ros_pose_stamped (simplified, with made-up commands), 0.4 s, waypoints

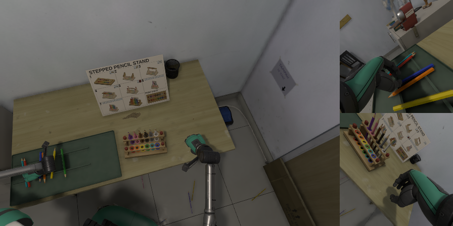R 607 -219 899, 10 -7 -99, 62 78 1, 24, tips 15 27 124, 21 66 125, 4 66 126, -13 67 122, -28 69 110. L 229 479 793, -4 21 -98, 56 -80 -20, 12, tips 15 -33 125, 24 -60 125, 6 -60 126, -10 -40 66, -21 -39 60. Base. Camera 271 -228 1937, 41 16 -90, 37 -93 1
right_pose: {position: {x: 0.6069, y: -0.2194, z: 0.8993}, orientation: {x: 0.329, y: 0.942, z: -0.016, w: 0.058}}
right_gripper: {position: 0.0238}
right_thumb: {thumb_x: 0.0153, thumb_y: 0.0274, thumb_z: 0.1243}
right_index: {index_x: 0.0211, index_y: 0.0663, index_z: 0.1254}
right_middle: {middle_x: 0.0040, middle_y: 0.0661, middle_z: 0.1255}
right_ring: {ring_x: -0.0126, ring_y: 0.0666, ring_z: 0.1217}
right_little: {little_x: -0.0281, little_y: 0.0687, little_z: 0.1096}
left_pose: {position: {x: 0.2290, y: 0.4794, z: 0.7926}, orientation: {x: -0.950, y: -0.293, z: -0.012, w: 0.109}}
left_gripper: {position: 0.0122}
left_thumb: {thumb_x: 0.0150, thumb_y: -0.0330, thumb_z: 0.1247}
left_index: {index_x: 0.0239, index_y: -0.0601, index_z: 0.1254}
left_middle: {middle_x: 0.0063, middle_y: -0.0603, middle_z: 0.1257}
left_ring: {ring_x: -0.0100, ring_y: -0.0404, ring_z: 0.0663}
left_little: {little_x: -0.0215, little_y: -0.0389, little_z: 0.0596}
base: {forward: 0.0000, left: 0.0000, turn_left: 0.000}

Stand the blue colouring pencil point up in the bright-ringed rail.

right_pose: {position: {x: 0.6068, y: -0.2191, z: 0.8995}, orientation: {x: 0.329, y: 0.942, z: -0.016, w: 0.058}}
right_gripper: {position: 0.0240}
right_thumb: {thumb_x: 0.0156, thumb_y: 0.0275, thumb_z: 0.1242}
right_index: {index_x: 0.0212, index_y: 0.0664, index_z: 0.1254}
right_ring: {ring_x: -0.0125, ring_y: 0.0658, ring_z: 0.1218}
right_little: {little_x: -0.0280, little_y: 0.0688, little_z: 0.1096}
left_pose: {position: {x: 0.2303, y: 0.4767, z: 0.7710}, orientation: {x: -0.950, y: -0.293, z: -0.012, w: 0.110}}
left_gripper: {position: 0.0125}
left_thumb: {thumb_x: 0.0150, thumb_y: -0.0332, thumb_z: 0.1246}
left_index: {index_x: 0.0239, index_y: -0.0604, index_z: 0.1254}
left_ring: {ring_x: -0.0100, ring_y: -0.0405, ring_z: 0.0655}
left_little: {little_x: -0.0209, little_y: -0.0391, little_z: 0.0589}
